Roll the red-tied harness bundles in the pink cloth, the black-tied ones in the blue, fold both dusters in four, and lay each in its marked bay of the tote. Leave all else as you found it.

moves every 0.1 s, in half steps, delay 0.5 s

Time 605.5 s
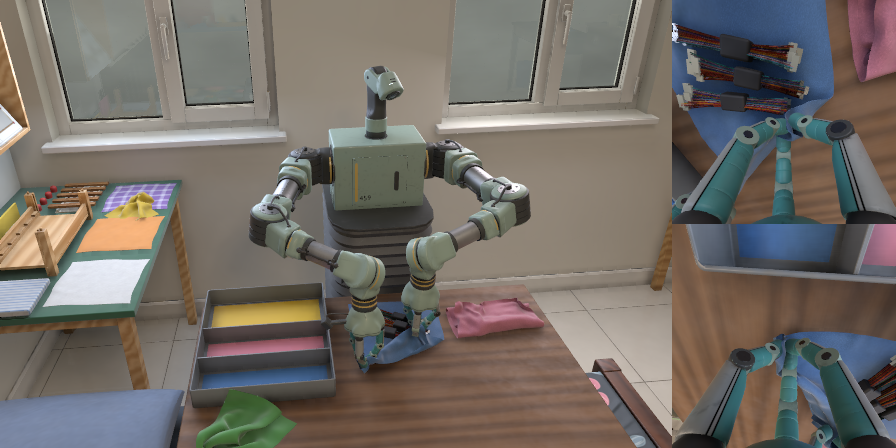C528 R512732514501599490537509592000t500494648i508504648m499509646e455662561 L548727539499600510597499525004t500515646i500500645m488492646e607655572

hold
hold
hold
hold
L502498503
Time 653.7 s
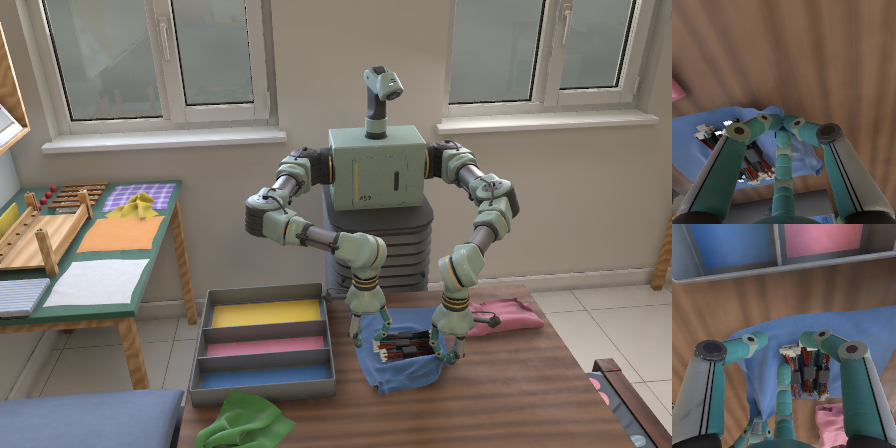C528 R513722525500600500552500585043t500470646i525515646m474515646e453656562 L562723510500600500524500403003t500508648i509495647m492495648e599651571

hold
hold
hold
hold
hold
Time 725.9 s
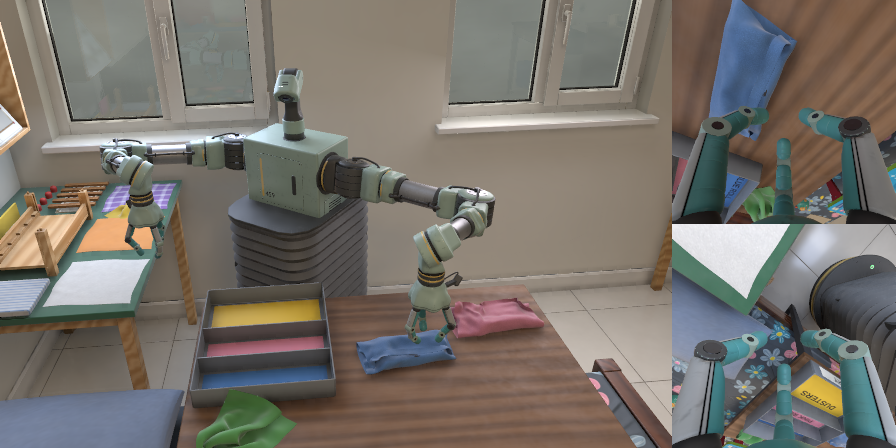C528 R362703603500600500598500520045t500470647i526515647m474515647e328655664 L548713515499600500591500459040t500528647i524486646m476486646e584662576

L517498508
hold
hold
hold
hold
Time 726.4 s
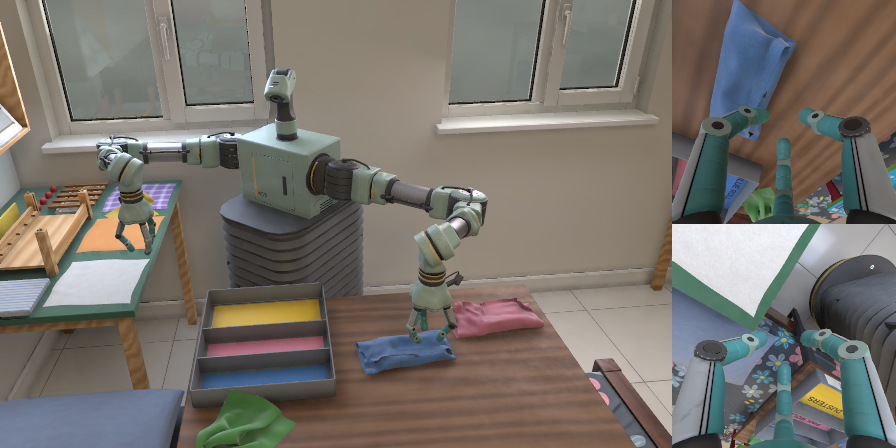C528 R356703607500600500599500516045t500470647i526515647m474515647e325655669 L549713515500600500591500459040t500528647i524486646m476486646e581663578

L482496495500496500500
L464496488500490500500
L433498474500482500500
L409498466500476500500
L392498458500472500500
L387498454500468500500
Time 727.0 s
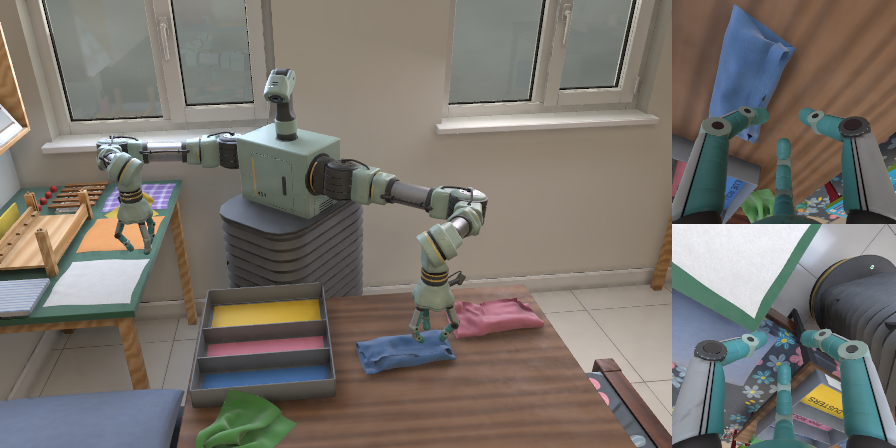C528 R356703607500600500599500516045t500470647i526515647m474515647e325655669 L550713516500600500591500460040t500528647i524486646m476486646e581663579

L387500454500468500500
L387500454498468501500
L389502452498468501500
L389502452498468501500
L390502451498468501500
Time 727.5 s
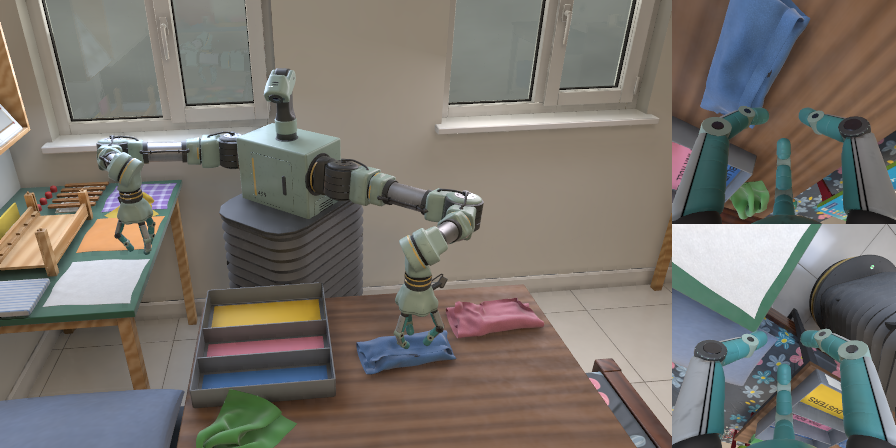C528 R356703607500600500599500516045t500470647i526515647m474515647e325655669 L534714509500600500597500474040t500528647i524486646m476486646e573661567

L390502451500468500500e403490429
L392502450500468500500
L394504449500468500500
L394510449498470501500
L397516450498472501500
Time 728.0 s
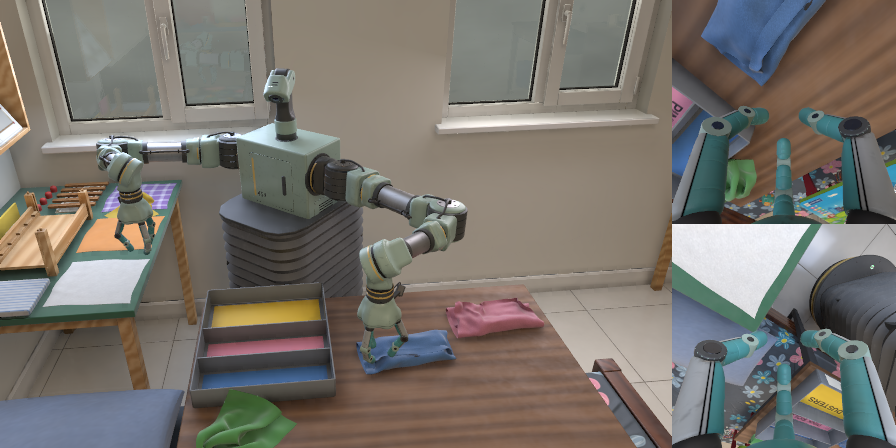C528 R356703607500600500599500516045t500470647i526515647m474515647e325654669 L515714500500600500600500493040t500528647i524486646m476486646e559659552

L397526447497474499500
L400536448497474499500
L402544447497474499500
L406548449498474501500
L420544456498478501500
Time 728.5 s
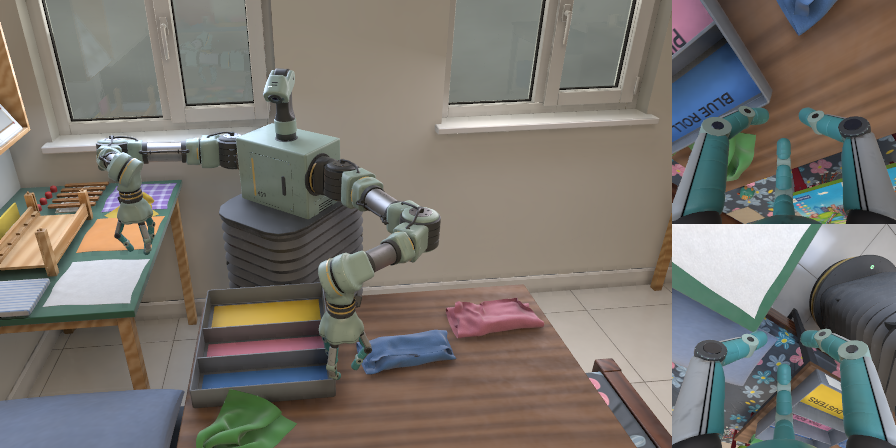C528 R356703607500600500599500516045t500470647i526515647m474515647e325654669 L492716488500600501599500516040t500528647i524486646m476486646e540659541

L436536467500482500500
L462522482
L480508491
hold
hold
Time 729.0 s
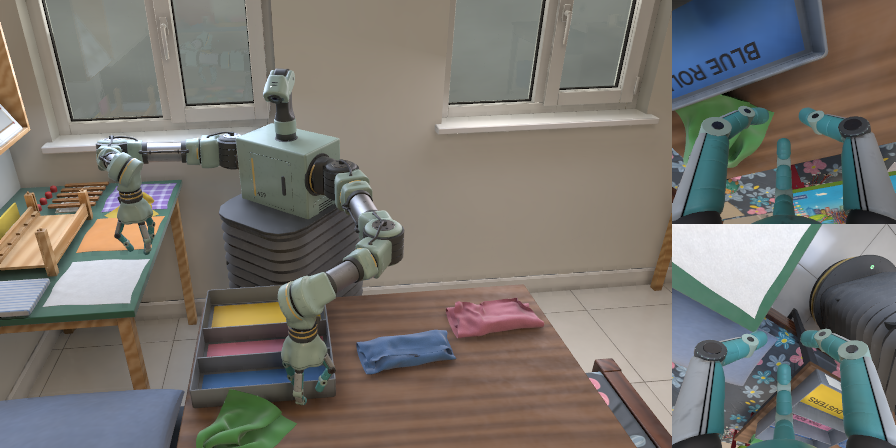C528 R356703607500600500599500516045t500470647i526515647m474515647e325654669 L475724478500600500595500531040t500528647i524486646m476486646e517663534

hold
hold
hold
hold
L498496504
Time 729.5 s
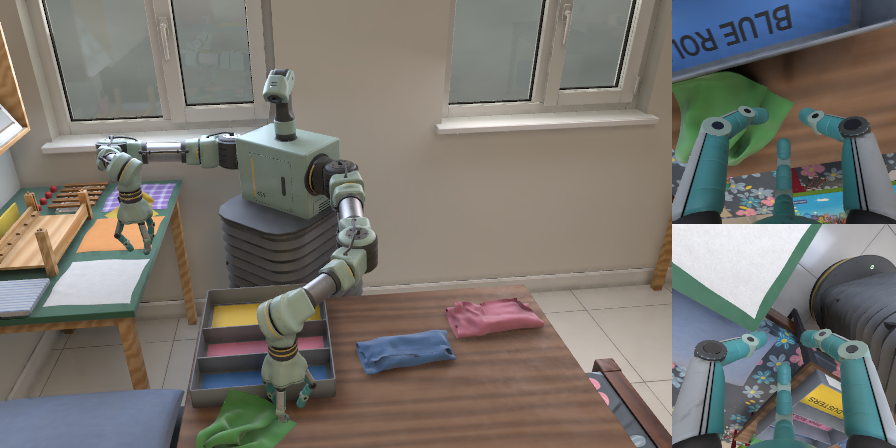C528 R356703607500600500599500516045t500470647i526515647m474515647e325654669 L469728475500600500593500537040t500528647i524486646m476486646e509665533

L496496505
hold
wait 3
L501516502
L500536500
L499550498
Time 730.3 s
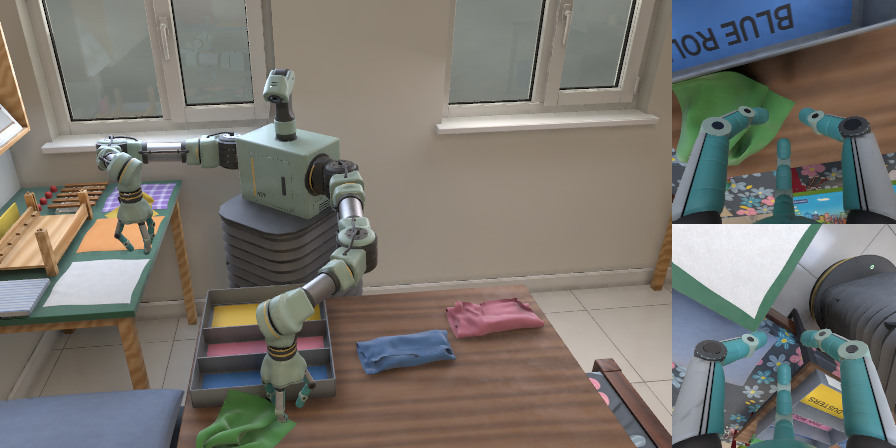C528 R356703607500600500599500516045t500470647i526515647m474515647e325654669 L468728475500600500593500537040t500528647i524486646m476486646e509665533

L499550498
L500540500
L501530502
L499520503
L499512503
L499506503
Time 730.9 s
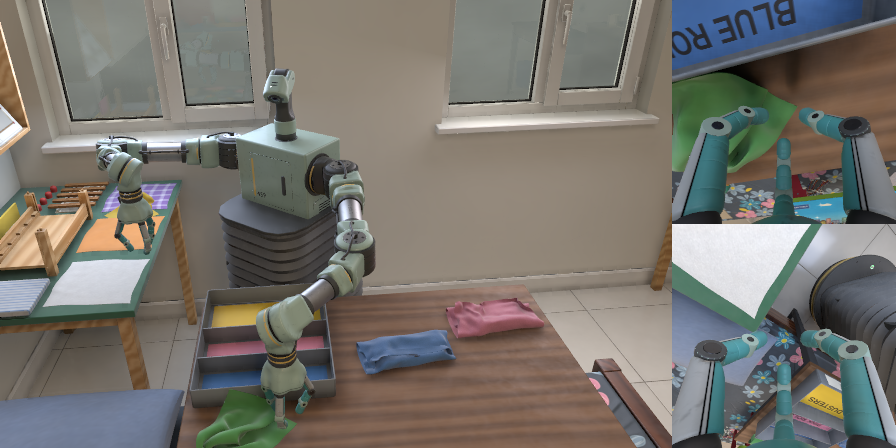C528 R356703607500600500599500516045t500470647i526515647m474515647e325654669 L468735474500600501593500537040t500528647i524486646m476486646e507669533

hold
hold
Lt500496500i497502500m503502500
Lt500495500
Lt500495500i497502500m503502500
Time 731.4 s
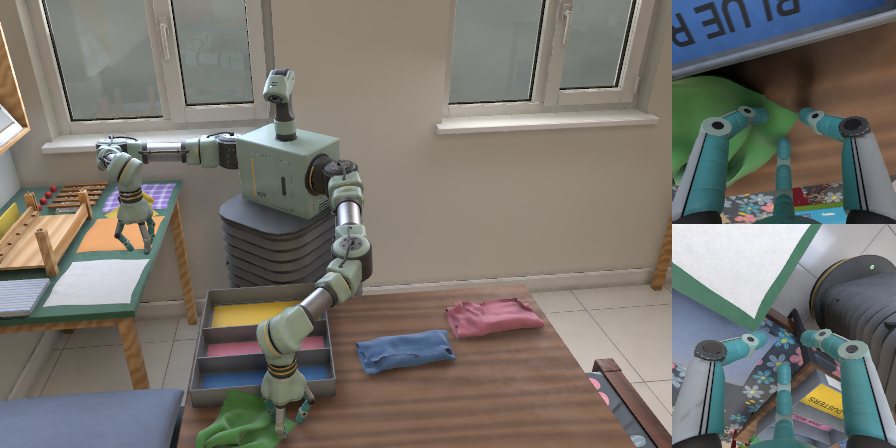C528 R356703607500600500599500516045t500470647i526515647m474515647e325654669 L468739474500600500593500537040t500528647i524486646m476486646e506671533

Lt500495500i496502500m503502500
Lt500495500m503502500
Lt500495500i497502500m503502500
Lt500495500i497502501m503502501
Lt500495500i497502501m503502501
Lt500495500i496502500m503502500
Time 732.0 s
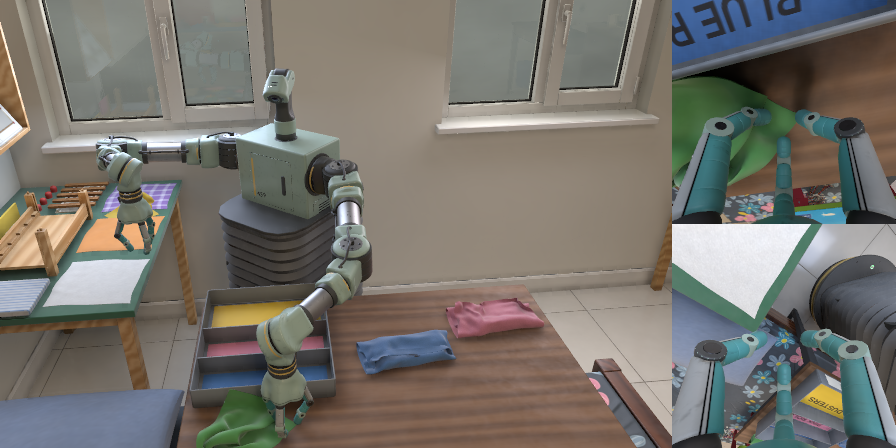C528 R356703607500600500599500516045t500470647i526515647m474515647e325654669 L467739474500600500593500537031t500522647i521488646m479488646e506671533

Lt500495500i495503500m505503500
Lt500495500i495503500m505503500
Lt500495500i496502500
Lt500495500i495503500m505503500
Lt500494500i495503500m505503500
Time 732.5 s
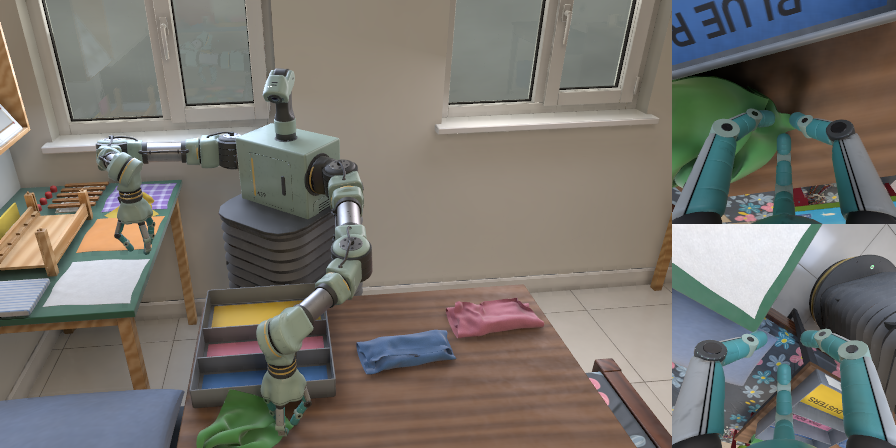C528 R356703607500600500599500516045t500470647i526515647m474515647e325654669 L467739474500600500593500537018t500514647i516491647m484491647e506671533

Lt500494500i495503500m505503500
Lt500494500i495503500m505503500
Lt500498499i494504499m506504499
Li497502498m507505498
Lt500492496i493505496m507505496
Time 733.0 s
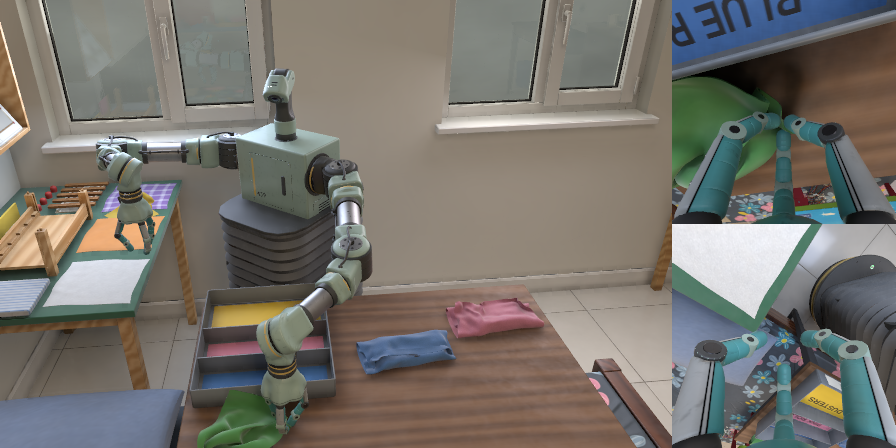C528 R356703607500600500599500516045t500470647i526515647m474515647e325654669 L467739474500600500593500537005t500508648i510494647m490493647e506671533

Lt500486494i487508492m512508492
Lt500482491i482511488m517510488
Li482511488m517511488
hold
hold
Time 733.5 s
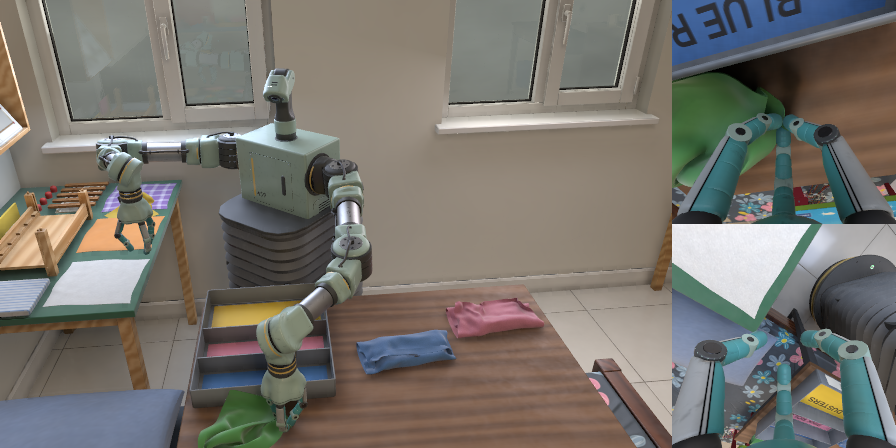C528 R356703607500600500599500516045t500470647i526515647m474515647e325654669 L468739474500600500593500537002t500506648i509494648m492493648e506671533

L502498503
L505492504
L508482505
L509472506
L509464506
L510462508
L512462507
L510464508
L508468505
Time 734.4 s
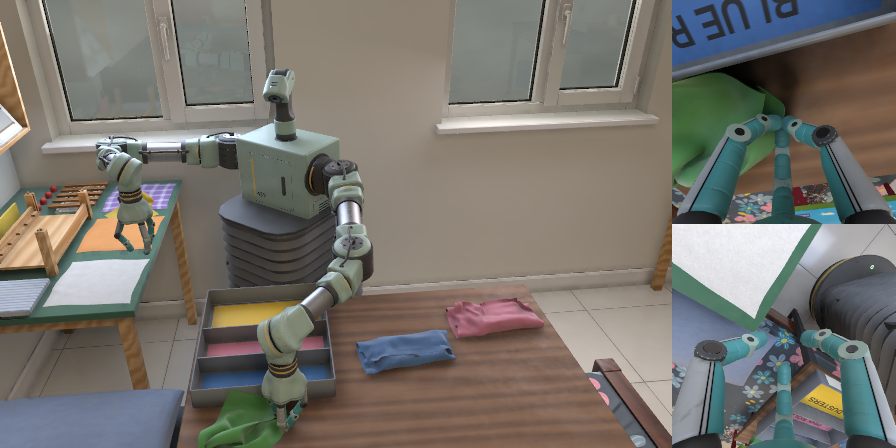C528 R356703607500600500599500516045t500470647i526515647m474515647e325654669 L468737474500600500593500537001t500505648i508494648m493493648e507670533

L506474506
hold
hold
hold
hold
